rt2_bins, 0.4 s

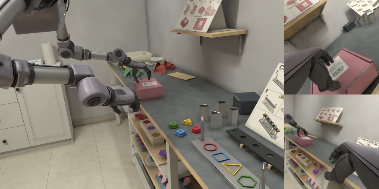R 271 -244 972, 13 51 -85, 87 35 34, 36, tips 15 21 125, 23 72 125, 5 72 125, -13 73 122, -34 73 109. L 466 348 904, 22 -5 -97, -95 22 -23, 59, tips 15 -10 124, 24 -84 125, 5 -84 125, -14 -84 122, -36 -83 110. Base. Camera 192 -1097 1318, 17 93 -33, 98 -20 -8

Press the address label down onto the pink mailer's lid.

0 128 128 128 128 128 128 160 128 128 128 128 128 128 128 128 128 128 128 128 128 128 128 136 130 129 131 137 130 9 128 139 128 129 117 128 128 116 128 127 118 128 126 121 125 128 128 128
